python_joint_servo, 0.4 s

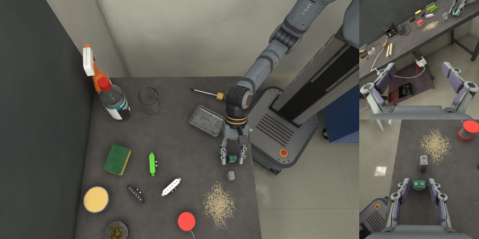R joints -1 4 102 31 -68 -42, 537 -132 828, 52 44 -73, 65 -76 0, 46. L joints 12 40 73 104 -69 73, 576 314 918, 51 -76 -41, -85 -36 -39, 106. Torso joints 736. Camera 776 -169 1646, -27 -23 -94, -63 78 -1
right.servo_j([-0.016, 0.062, 1.789, 0.547, -1.193, -0.737])
right.gripper.move(0.046)
left.servo_j([0.207, 0.700, 1.278, 1.808, -1.196, 1.282])
left.gripper.move(0.106)
torso.move(0.736)

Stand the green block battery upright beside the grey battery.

right.servo_j([-0.039, 0.130, 1.928, 0.584, -1.281, -0.652])
